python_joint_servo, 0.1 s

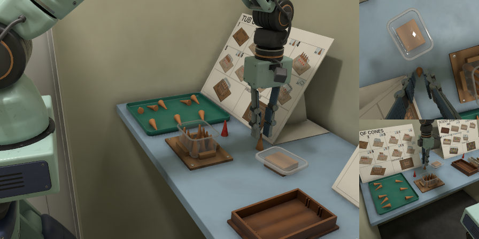R joints 5 46 19 88 -19 49 -73, 584 76 58, 0 -1 -100, -100 -7 0, 22. Torso joints 345. Camera 128 -667 476, 28 86 -42, 95 -31 0
arm.servo_j([0.083, 0.810, 0.328, 1.534, -0.324, 0.849, -1.272])
arm.gripper.move(0.022)
torso.move(0.345)

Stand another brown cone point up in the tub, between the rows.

arm.servo_j([0.085, 0.808, 0.328, 1.538, -0.325, 0.847, -1.272])
arm.gripper.move(0.007)
